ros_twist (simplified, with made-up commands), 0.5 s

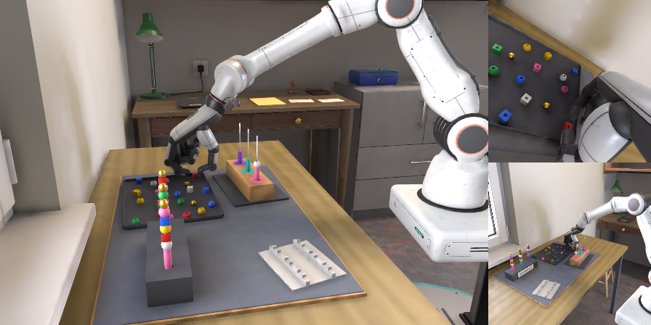R 737 -77 20, -9 0 -100, 100 -2 -9, 7, tips 24 47 154, 25 87 157, 9 62 105, -14 58 93, -30 55 85. Base. Camera 623 981 427, -2 -94 -33, -100 2 0

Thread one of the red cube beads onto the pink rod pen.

twist: {linear: {x: 0.000, y: -0.001, z: -0.003}, angular: {x: 0.00, y: 0.00, z: 0.00}}
gripper: {position: 0.000}
thumb: {thumb_x: 0.000, thumb_y: 0.009, thumb_z: 0.000}
index: {index_x: 0.001, index_y: -0.008, index_z: 0.001}
middle: {middle_x: 0.000, middle_y: 0.000, middle_z: 0.000}
ring: {ring_x: 0.000, ring_y: 0.000, ring_z: 0.000}
little: {little_x: 0.000, little_y: 0.000, little_z: 0.000}
cmd_vel: {linear: {x: 0.000, y: 0.000}, angular: {z: 0.000}}
